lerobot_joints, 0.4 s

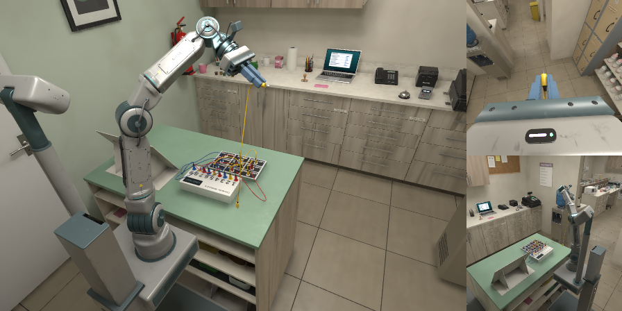R joints -21 7 -53 57 -44 90 -126, 362 -325 689, -11 -81 -57, -99 13 0, 11. Torso joints 570. Base. Camera -372 -651 996, 70 42 -58, 47 -88 -6
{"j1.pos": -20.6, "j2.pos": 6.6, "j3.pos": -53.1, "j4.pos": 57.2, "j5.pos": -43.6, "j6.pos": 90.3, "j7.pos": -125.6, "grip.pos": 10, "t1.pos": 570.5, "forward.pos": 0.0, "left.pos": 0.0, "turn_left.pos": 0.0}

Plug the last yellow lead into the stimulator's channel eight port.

{"j1.pos": -20.6, "j2.pos": 6.6, "j3.pos": -53.1, "j4.pos": 57.1, "j5.pos": -43.6, "j6.pos": 90.3, "j7.pos": -125.6, "grip.pos": 0, "t1.pos": 570.5, "forward.pos": 0.0, "left.pos": 0.1, "turn_left.pos": 0.0}
